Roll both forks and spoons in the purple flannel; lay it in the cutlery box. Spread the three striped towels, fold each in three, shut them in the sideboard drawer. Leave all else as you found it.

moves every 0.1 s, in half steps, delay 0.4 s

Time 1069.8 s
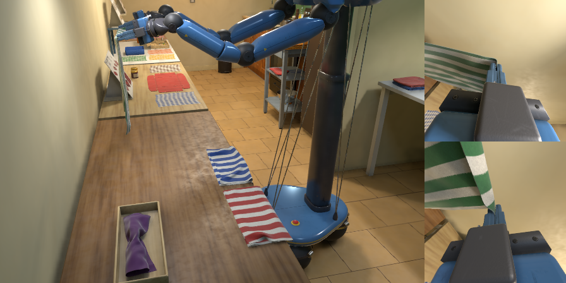C525 R391557685406527481473404495004e515575717 L406556615404523513477403504002e534576621

hold
hold
hold
hold
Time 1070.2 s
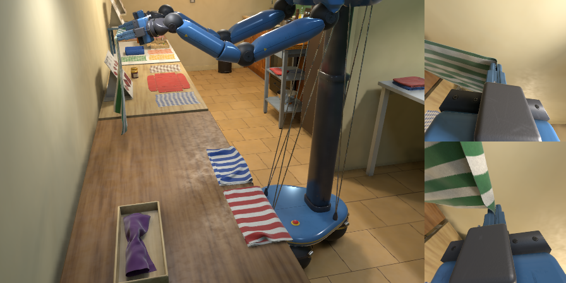C525 R391557685406527481473404495004e515575717 L406556615404523513477403504002e534576621

hold
hold
hold
hold
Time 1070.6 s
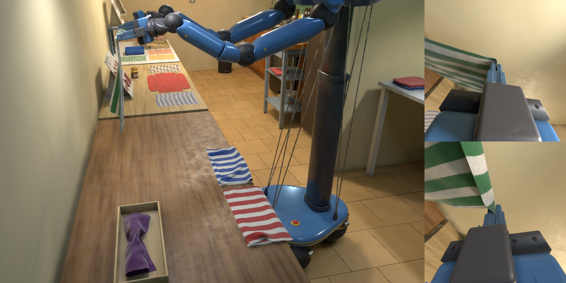C525 R391557685406527481473404495004e515575717 L406556615404523513477403504002e534576621

hold
hold
hold
hold
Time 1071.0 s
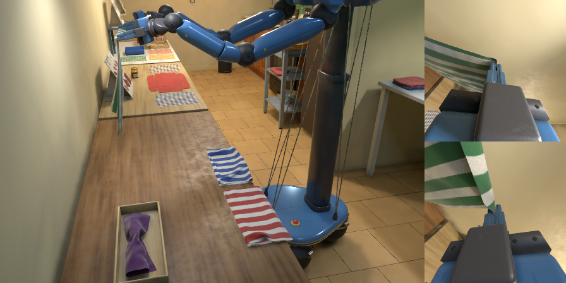C525 R391556685406527481473404495004e515575717 L406556615404523513477403504002e534576621

hold
hold
hold
hold
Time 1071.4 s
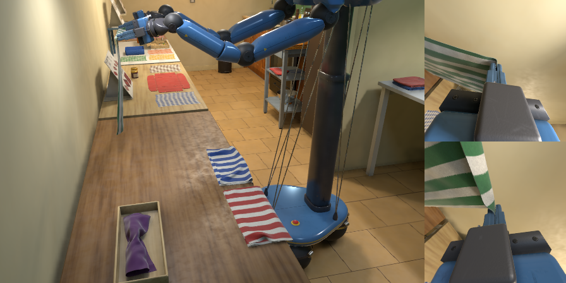C525 R390557685406527481473404495004e515575717 L406556615404523513477403504002e534576621

hold
hold
hold
hold
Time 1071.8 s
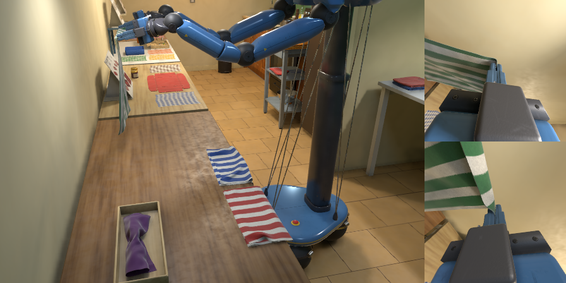C525 R391556685406527481473404495004e515575717 L406556615404523513477403504002e534576621

hold
hold
hold
hold
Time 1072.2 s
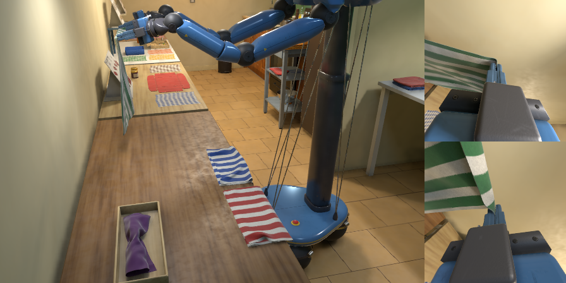C525 R391556685406527481473404495004e515575717 L406556615404523513477403504002e534576621

hold
hold
hold
hold
